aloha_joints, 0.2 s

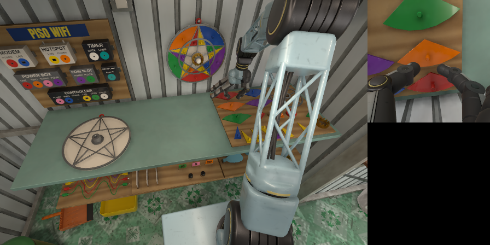R joints 23 32 4 95 -2 53 -94, 715 -236 92, 0 0 -100, 24 97 0, 31, tips 0 -29 176, 30 125 157, 0 26 178, -30 125 157. Torso joints 334. Base. Camera 17 188 724, 65 -13 -75, -19 -98 0
[0.395, 0.566, 0.065, 1.654, -0.040, 0.928, -1.643, 0.21, 0.000, -0.029, 0.176, 0.030, 0.125, 0.157, 0.000, 0.026, 0.178, -0.030, 0.125, 0.157, 0.334, 0.000, 0.000, 0.000]

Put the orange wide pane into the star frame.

[0.397, 0.584, 0.065, 1.659, -0.042, 0.902, -1.645, 0.21, 0.000, -0.029, 0.176, 0.030, 0.124, 0.157, 0.000, 0.026, 0.178, -0.030, 0.124, 0.157, 0.334, 0.000, 0.000, 0.000]
